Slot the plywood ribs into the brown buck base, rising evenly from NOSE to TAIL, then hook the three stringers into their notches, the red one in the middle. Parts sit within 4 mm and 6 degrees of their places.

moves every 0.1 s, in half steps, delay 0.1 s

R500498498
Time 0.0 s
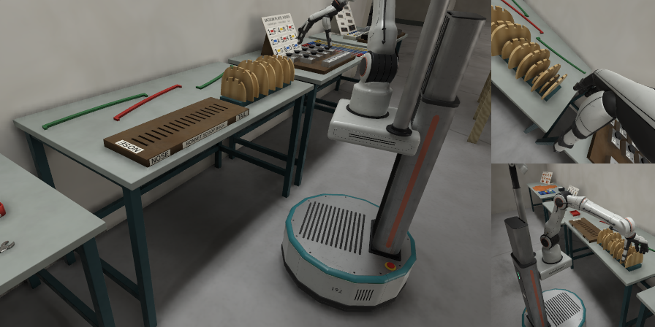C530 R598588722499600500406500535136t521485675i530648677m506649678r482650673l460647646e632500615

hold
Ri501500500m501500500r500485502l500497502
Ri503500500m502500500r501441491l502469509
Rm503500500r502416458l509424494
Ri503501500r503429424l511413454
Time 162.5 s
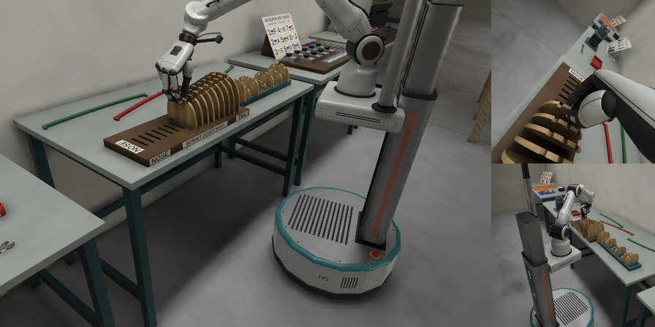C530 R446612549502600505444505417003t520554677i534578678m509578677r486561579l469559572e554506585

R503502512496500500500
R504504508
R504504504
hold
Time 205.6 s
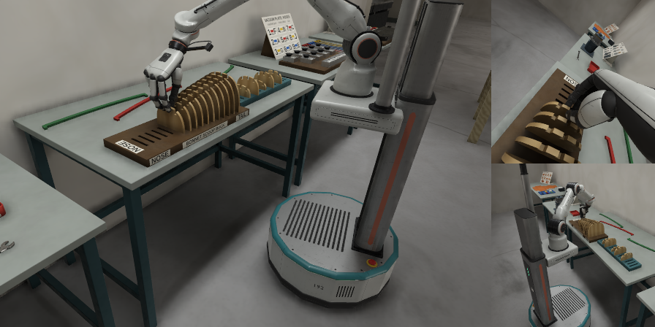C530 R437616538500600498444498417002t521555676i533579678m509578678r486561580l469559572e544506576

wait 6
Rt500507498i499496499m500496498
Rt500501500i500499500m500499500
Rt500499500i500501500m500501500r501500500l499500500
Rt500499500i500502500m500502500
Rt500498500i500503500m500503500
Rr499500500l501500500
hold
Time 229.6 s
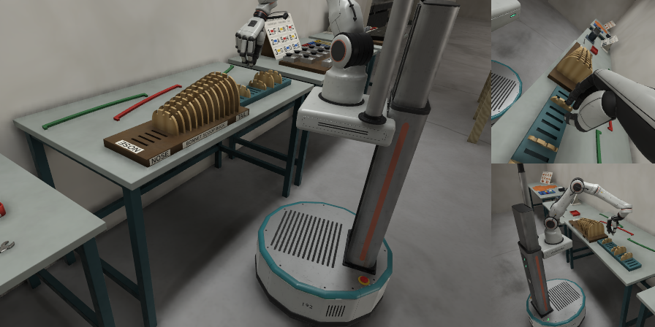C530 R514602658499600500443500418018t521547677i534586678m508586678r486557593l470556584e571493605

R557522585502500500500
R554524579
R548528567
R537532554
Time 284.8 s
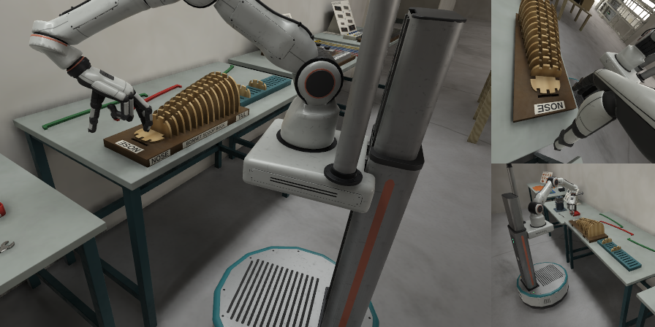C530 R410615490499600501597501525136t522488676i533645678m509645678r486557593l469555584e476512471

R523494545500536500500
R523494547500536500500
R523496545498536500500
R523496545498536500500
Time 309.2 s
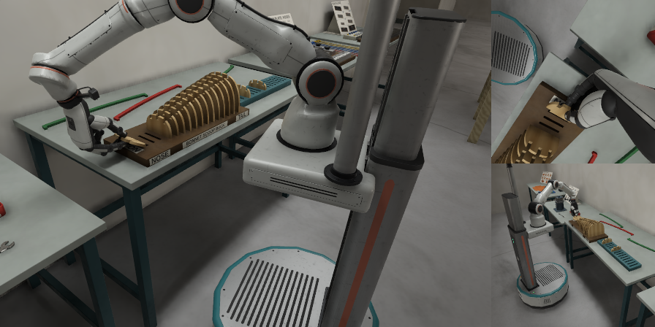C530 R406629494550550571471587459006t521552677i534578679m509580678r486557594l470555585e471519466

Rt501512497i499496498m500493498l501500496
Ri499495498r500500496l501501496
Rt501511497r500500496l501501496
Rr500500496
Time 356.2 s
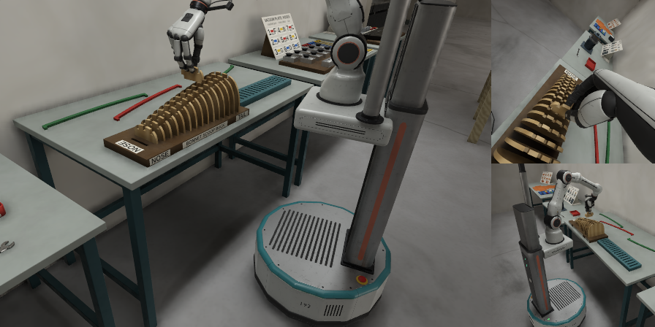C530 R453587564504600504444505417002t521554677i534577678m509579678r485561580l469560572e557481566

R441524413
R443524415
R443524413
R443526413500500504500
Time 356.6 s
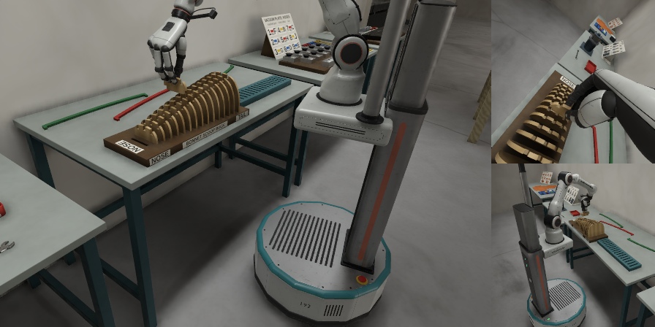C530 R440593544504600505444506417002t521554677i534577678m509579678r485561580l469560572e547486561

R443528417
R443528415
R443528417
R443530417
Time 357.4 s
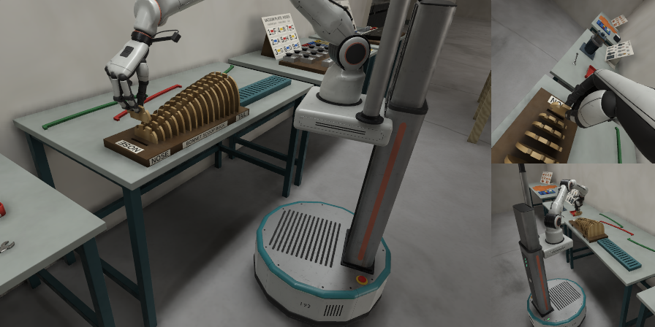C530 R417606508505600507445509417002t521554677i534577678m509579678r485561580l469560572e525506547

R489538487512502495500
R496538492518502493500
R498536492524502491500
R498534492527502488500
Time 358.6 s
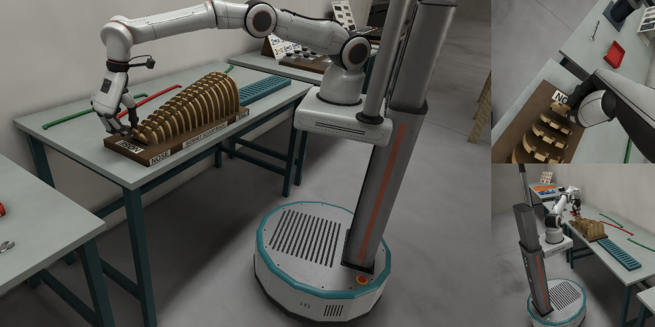C530 R413623503522590539447544428002t521554677i533578679m509578678r485561580l469560572e512537533

hold
hold
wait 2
R504496504
R506496504
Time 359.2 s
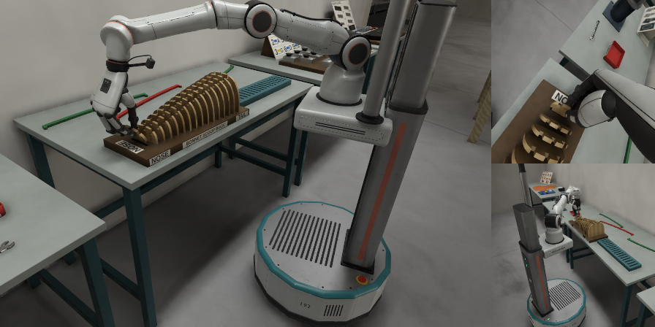C530 R413623503522590539447544428002t521554677i533578679m509578678r485561580l469560572e512537533

hold
R504498502
hold
hold
R504500504
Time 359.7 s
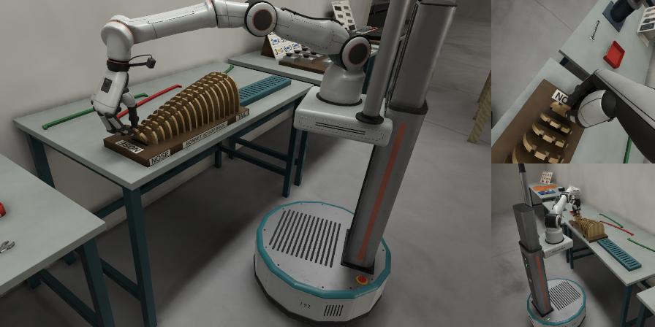C530 R413623503522590539447544428002t521554677i533578679m509578678r485561580l469560572e512537533

R506502506500502500500
R506504508500504500500
R506504508
R504504504
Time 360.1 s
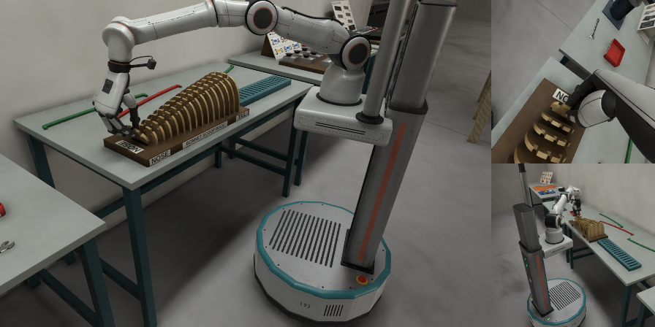C530 R414625504523589539446544429002t521554677i533578679m509578678r485561580l469560572e512535534

R504504502
R504506500
R504504500
R502504500
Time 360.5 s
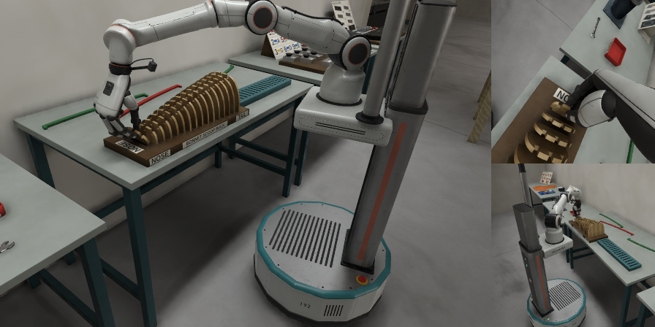C530 R414626504523589539446544429002t521554677i533578679m509578678r485561580l469560572e512535534

R502504502
R504506502
R504496502
hold
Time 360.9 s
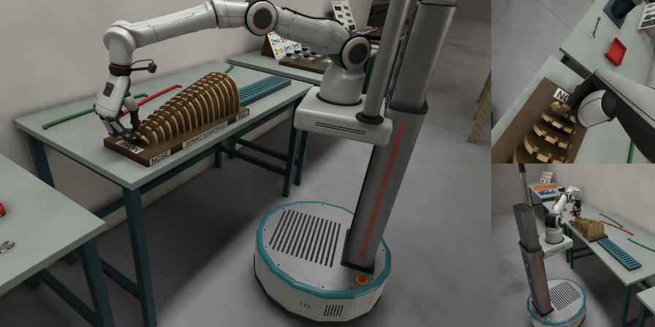C530 R414627504522590538446544429002t521554677i533577679m509578678r485561580l469560572e512536533

hold
hold
hold
hold
R502498502498500502500
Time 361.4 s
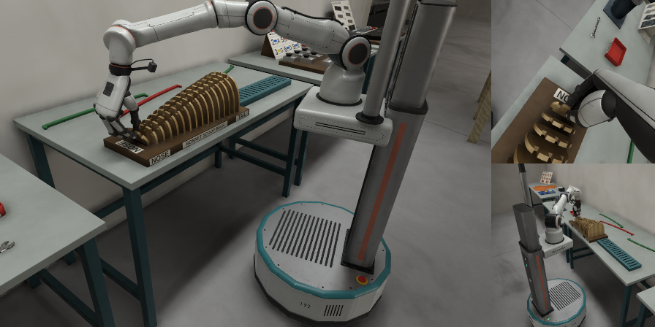C530 R414626504523589538446544429002t521554677i533578679m509578678r485561580l469560572e512536533

R504496504492500506500
R506494506485500511500
R508494508477500517500
R511494509473500522500
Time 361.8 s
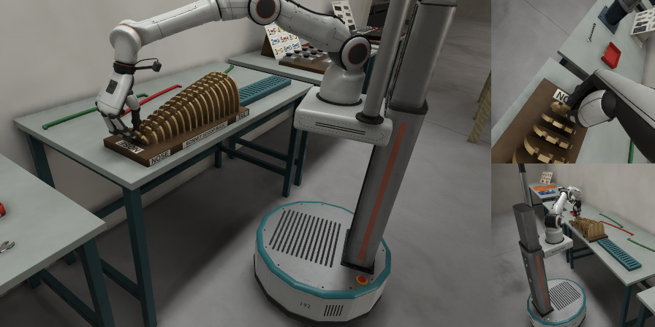C530 R414626504517593531444536425002t521554677i533578679m509578678r485561580l469560572e514528536

R515496511475502519500
R517498511479502515500
R517500511481498511500
R515502509482496507500
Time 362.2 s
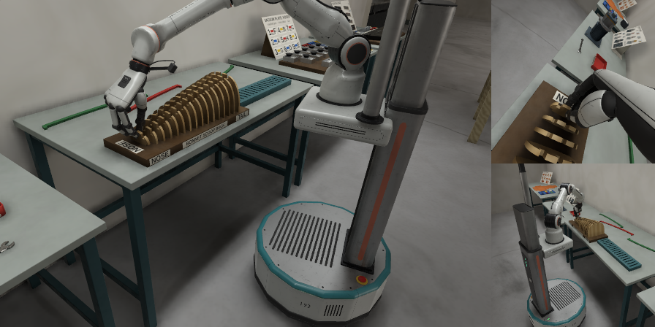C530 R416626505505599515440515421002t521554677i533577679m509578678r485561580l469560572e521514542

R511506509482498501500
R505508510484498499500
R503510510488496497500
R502508508
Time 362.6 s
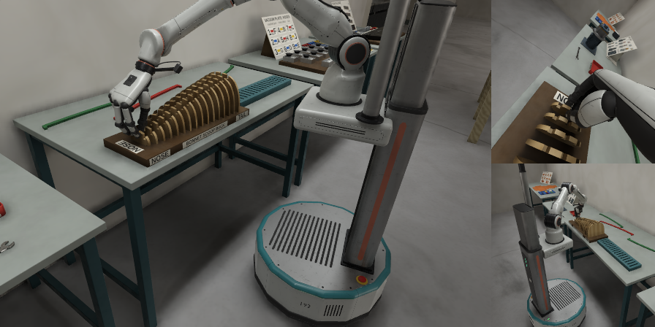C530 R417628507502600503442504419002t521554677i533577679m509578677r485561580l469560572e521512546

R502506506
R502506504500500496500
hold
hold
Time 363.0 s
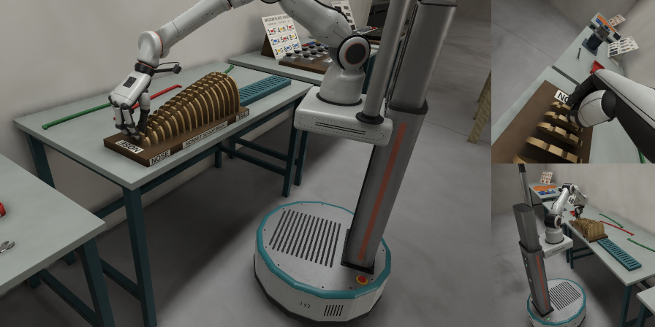C530 R417629508505600501443504418002t521554677i533577679m509578677r485561580l469560572e519514547

R502498502
hold
hold
hold
Rt502516495i499491497m499494498
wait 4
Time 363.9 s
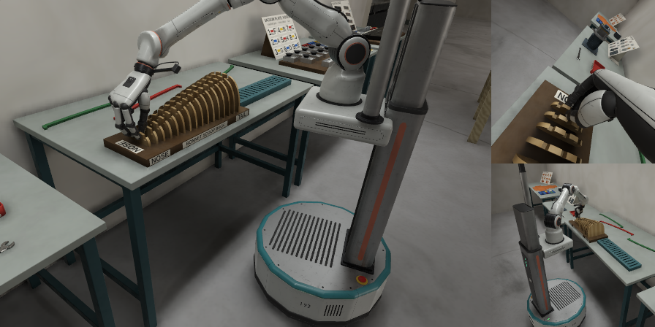C530 R417629508505600502443504418002t521554677i534577679m509578678r485561580l469560572e519515547

Rt501509497i499495498m500496498
Rt500501500i500499500m500499500
Rt500499500i500501500m500501500r501500500l499500500
Rt500499500i500502500m500502500
Rt500498500i500503500m500503500
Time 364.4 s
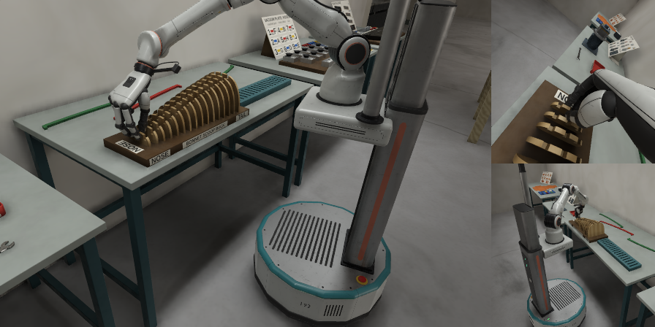C530 R417629508505600502443504418005t521552677i535579679m509579678r486561580l468560572e519515547

Rt500497500i500503500m500503500
Rt500495500i500504500m500504500r499500500l501500500
Rt500494500m500502500
hold
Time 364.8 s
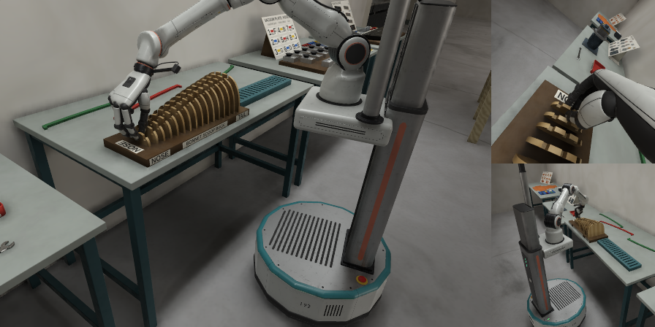C530 R416629508505600502443504418009t521552676i535583679m509583678r486561580l468560572e519515547

Rt500493501m500499500
Rt500493501
R504498502t500492501
R504496502
R504488502t500491502
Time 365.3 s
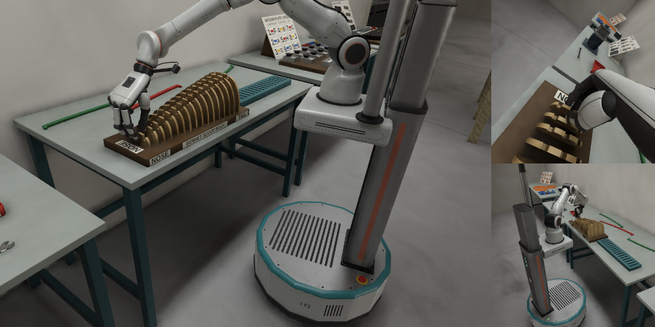C530 R416629507505600502443505418011t521551675i535584679m509583678r486561580l468560572e519515547

R504478502
R504472502t501492502
R504472502
R502470502
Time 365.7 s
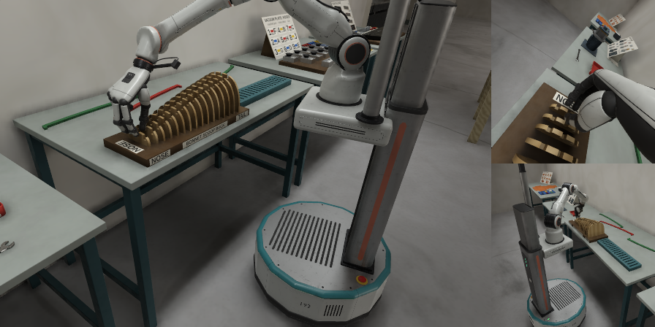C530 R417624507505600502443504418017t521545677i535584679m509583678r486561580l468560572e521512547

R502472502t501498501
Rt501501501
Rt500505500i500501500r500499502l501499502
Rt500506499i499500500r500498506l501498504
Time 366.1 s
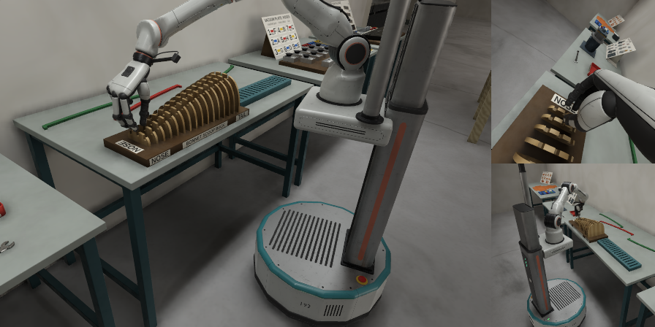C530 R417621508505600502443504418019t522543678i535584679m509583678r486561580l468560573e521511548

Rt500505498i499500499r500498505l502497508
Rt500502499i500502500l500499502
Rt499488502i499517503m499494495r500500503l500500501
Rt499465504i497538504m498477468r500500503
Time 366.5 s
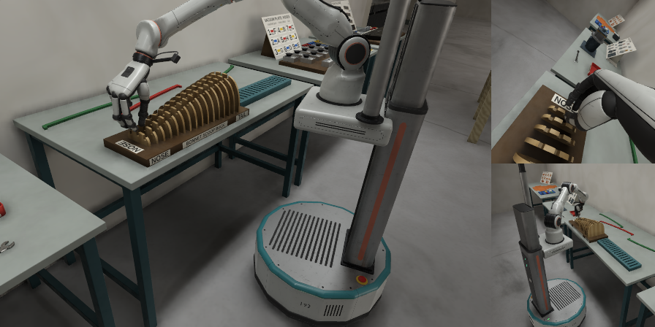C530 R417621508505600502443504418014t522548677i534585679m509582678r486559585l469557578e521511548

Rt499447500i493551500m499478444l501499503
Rt501454497i489546494m501489444r500500503l502498504
Rt501468495i492527494m502502461r500500503l501499505
Rt501472494i494511496r500500503l501499504
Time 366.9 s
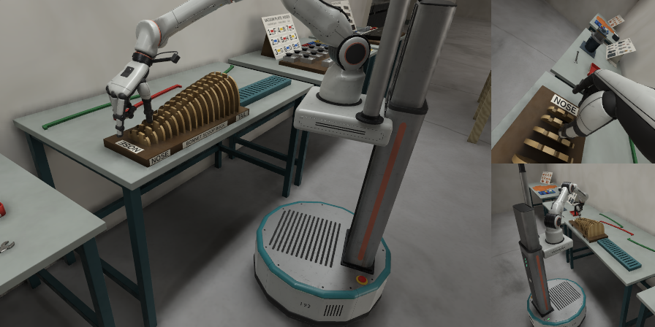C530 R416620507505600501443504418071t520509680i525642678m508560617r486559589l470556581e521511547

Rt502469493i498503499r500500503
Rt502466491r500499502
Rt503463489r500499502l500500501
Rt503459487
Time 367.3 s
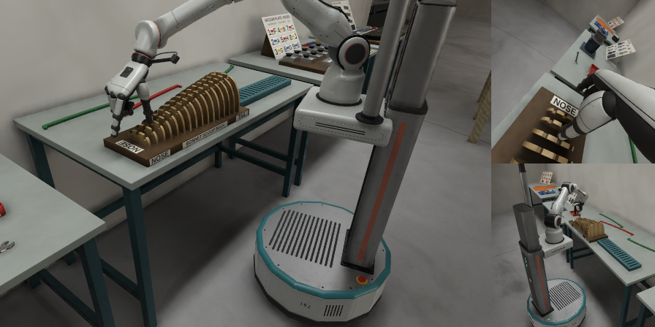C530 R416620506504600501443503418080t520504680i522649676m509562606r486558593l470555584e521511547

Rt504457486
Rt503454484
Rt504452482
Rt505451481
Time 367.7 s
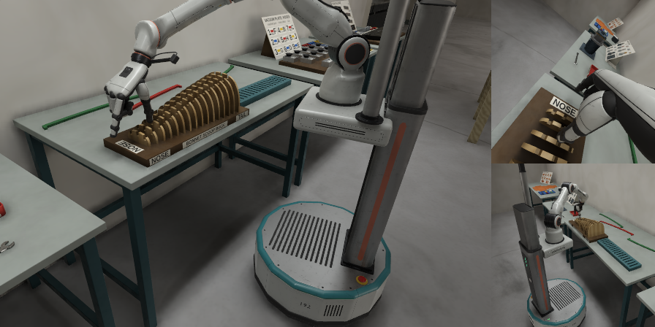C530 R415620505504600500444502417083t520501679i522649676m509562606r486558594l469555585e521511547

Rt505450480
Rt506449479
Rt506449478
hold
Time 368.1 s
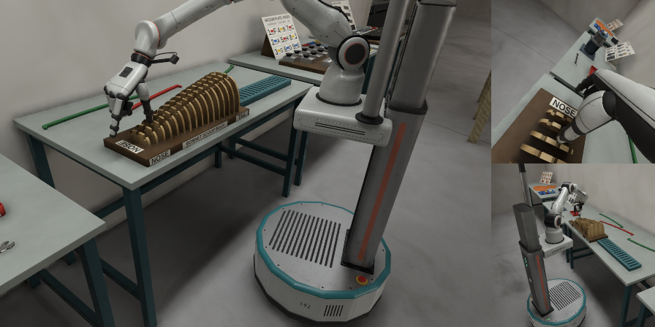C530 R415620505503600500444502417084t521500679i522649676m509562606r486558594l469555585e521512547

Rt505449478
Rt507449478
hold
hold
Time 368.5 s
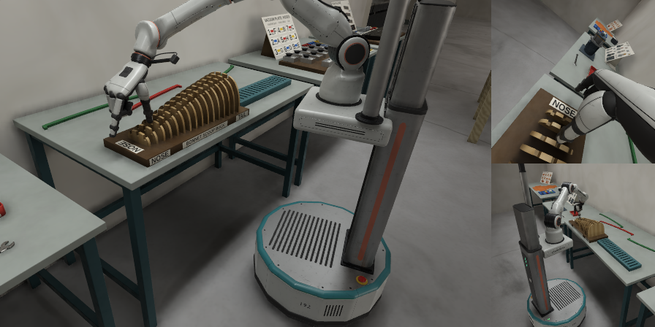C530 R415620505503600499444501417085t521499679i522649676m509562606r486558594l469555585e521511547

Rt508448477
hold
Rt507448477
Rt507448477
hold
Rt508448477
hold
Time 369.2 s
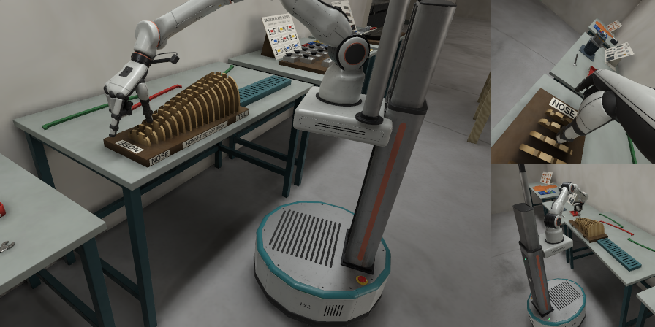C530 R415620505503600499444501417084t522500679i522649676m509562606r486558594l469555585e521511547

hold
R515482519t502483495i500488502
R515462519t500497497i500483502
R513436517t500499497i500484501
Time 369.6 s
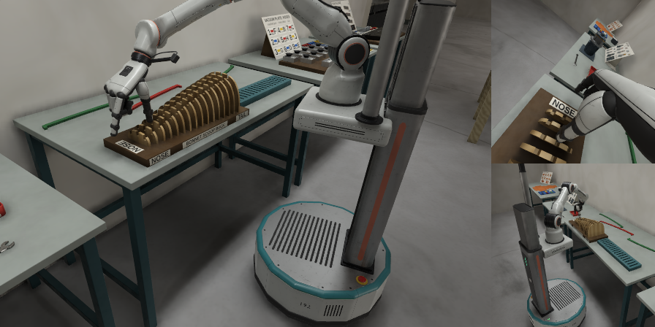C530 R415618506503600499444501417080t522500679i522641678m509562606r486558594l469555585e521511548

R506422506t498511500i499489500
R502422496t499513500i500489500
R502422496t499513500i500488500
R502430500t500511500i500489500
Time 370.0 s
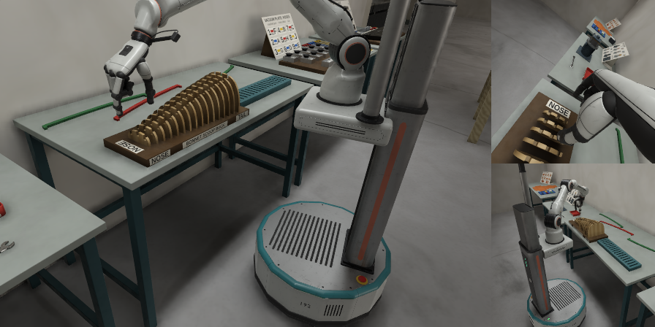C530 R417603508504600501443504418066t522505677i521623678m509562606r486558594l469555585e526505548

R502444502t500511500i500489494
R502470502t500510498i500488487
Rt500510493i502488480
Rt500510486i502489484
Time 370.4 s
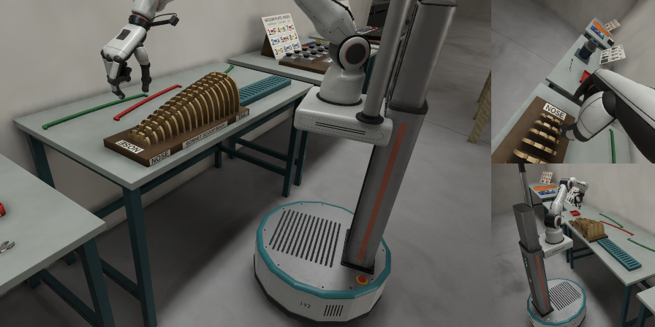C530 R416593507505600502443504418043t521520676i522606669m509562606r486558594l469555585e528502548

Rt501508485i502490492
Rt500503491i501490498
Rt502506491i501495500 B501500500
Rt502511494i501496500 B509502500
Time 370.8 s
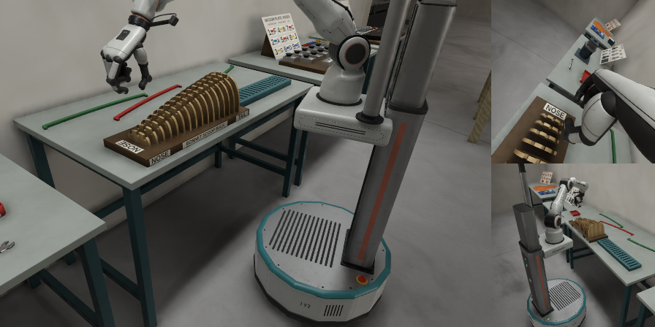C530 R416593507505600502443504418028t522529660i524593657m509562606r486558594l469555585e528503548

Rt502511495 B523506500
Rt501508499 B537510501
Rt500498499i500497499m500500499r500500499l501500499 B546512501
Rt500499500i499500500m500499500r500499500l501500500 B549513501
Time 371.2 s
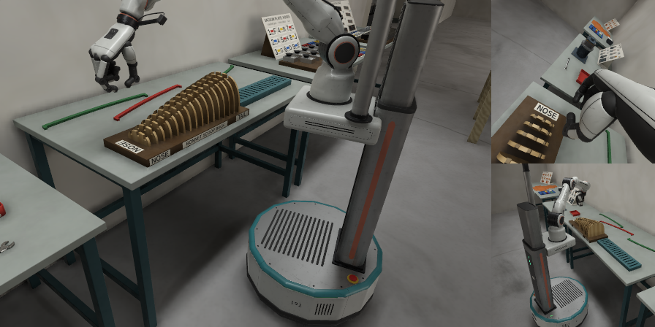C530 R405593508505600502443504418015t524541655i525591657m509562605r486558594l469555585e518503549

R502496502500500500500i500499500m500499500 B545512500
R504496502t500504499i500497499m500500498r500500499l500500499 B534509500
Rt500503500i500501500m500501500r500501500l500500501 B519504500
Rl500500501
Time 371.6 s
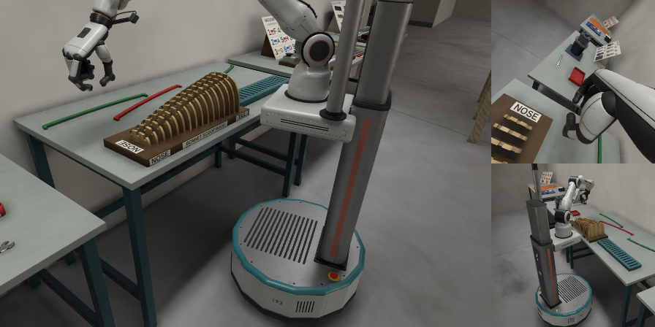C530 R386594510505600502443505418014t524540654i525589656m509561604r486557593l470555584e499503551

Rm500500502r500500501l500500501
hold
hold
hold
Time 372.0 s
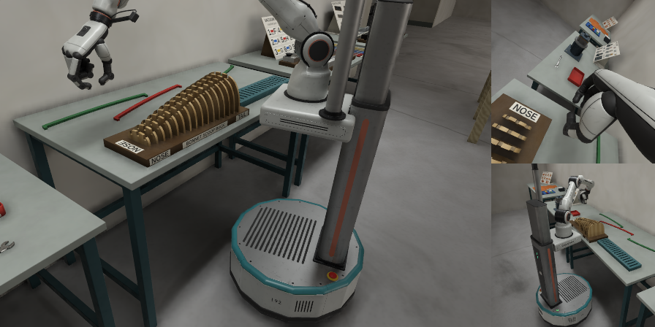C530 R386593511505600502443504418014t524542655i525591657m509562606r486557594l470555585e498502552

hold
hold
hold
R502506502e498510500
R502522502e498526500
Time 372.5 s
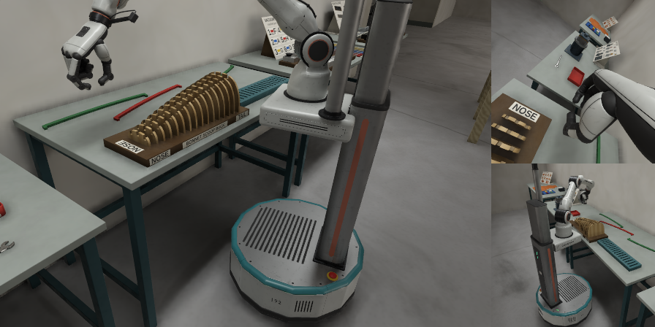C530 R386593511505600502443504418014t524542655i525591657m509562606r486557594l470555585e497503552

R504538502e498540500
R504546500e498544500
R502548500e496546498
R502544500e498544500
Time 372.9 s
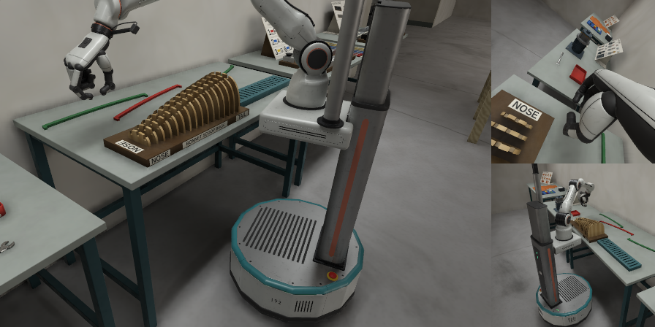C530 R386603511505600502443505418014t524542655i525591657m509562606r486557594l470555585e497510552

R502538502e500542500
R502534502e500540500
R502534502e500540500
R502536500e498542500
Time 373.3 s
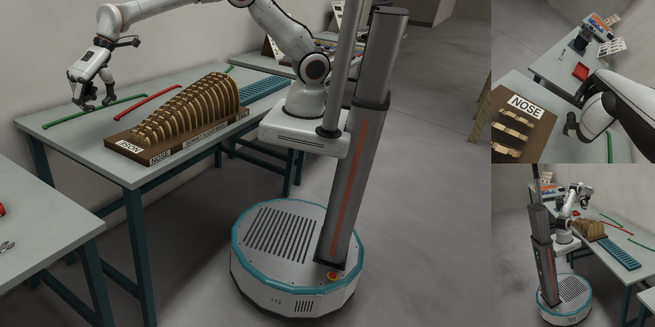C530 R386612511505600502443504418014t524542655i525591657m509562606r486557594l470555585e497519552

R502532500e500540500
R504520502e502534500
hold
hold
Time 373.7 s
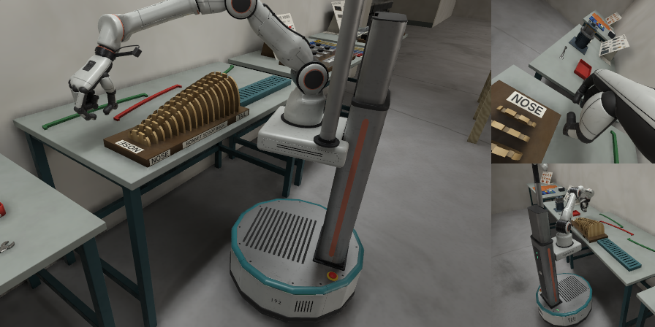C530 R386618511505600502443504418014t524542655i525591657m509562606r486557594l470555585e497527552

hold
hold
R502500500
R504498508
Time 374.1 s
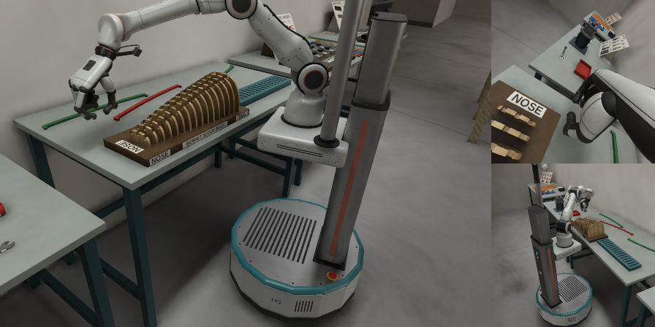C530 R386618511505600502443504418014t524542655i525591657m509562606r486557594l470555585e498528552

R507498526500502500500
R513498547500506498500
R518496565500508496500
R523496581500508496500
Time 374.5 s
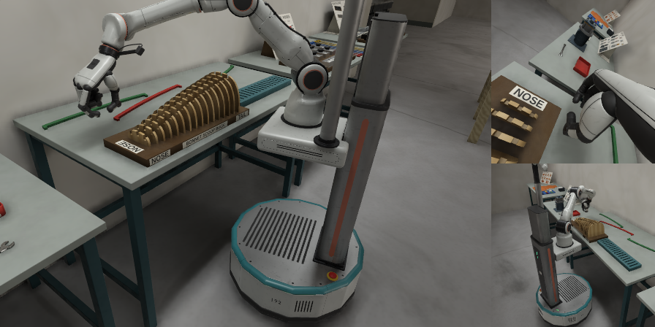C530 R388618518506600502441505420014t524542655i525591657m509562606r486557594l470555585e499526554

R525496593500508496500
R528496601500510496500
R530498607500512496500
R532500602500514494500
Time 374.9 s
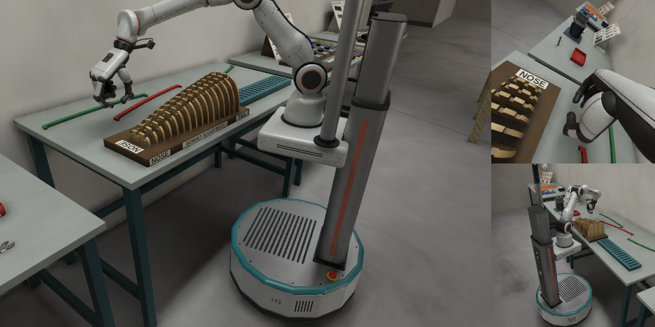C530 R394618542509600500434506425014t524542655i525591657m509562606r486557594l470555585e505520563

R534500604500514494500
R534500602500514494500
R536500602500514494500
R536500604500516492500
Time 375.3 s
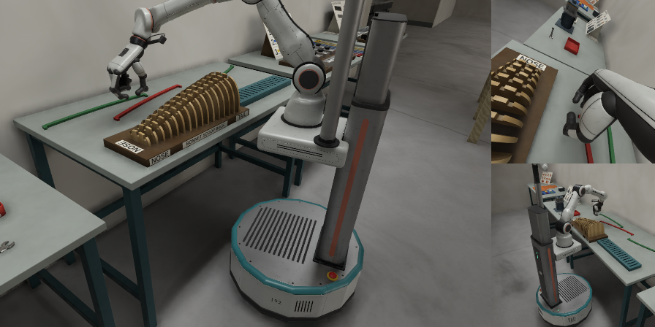C530 R401618564512599498426507433014t524542655i525591657m509562606r486557594l470555585e509517571

R536502602500516494500
R536502604500518494500
R538502606500518494500
R536502604500518494500
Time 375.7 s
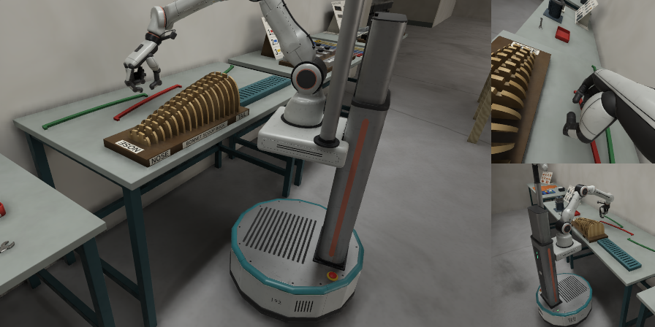C530 R407619584515599494419509442014t524542655i525591657m509562606r486557594l470555585e512516577

R536504604500518494500
R538504602500518496500
R538504602500518496500
R540504600502518496500
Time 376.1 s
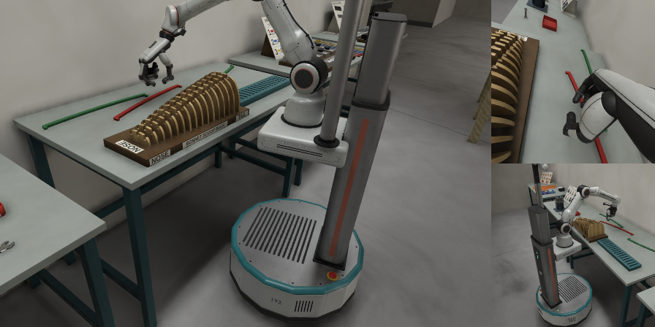C530 R415620607517598491412511454014t524542655i525591657m509562606r486557594l470555585e515517585

R540504600502518498500
R541504598502518500500
R544504600502518500500
R545504598502516498500
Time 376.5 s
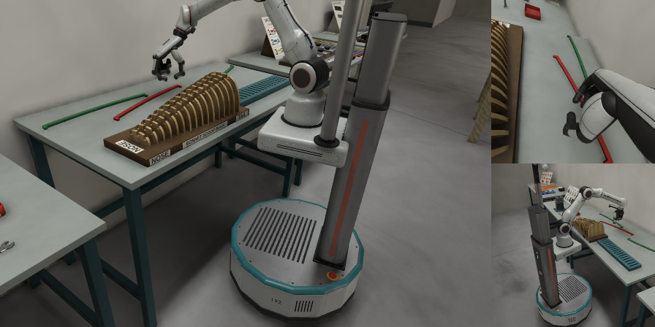C530 R423621630517598488406512467014t524542655i525591657m509562606r486557594l470555585e518518593

R545504596504516500500
R545504598506518502500
R545504596506518502500
R545504596504518502500
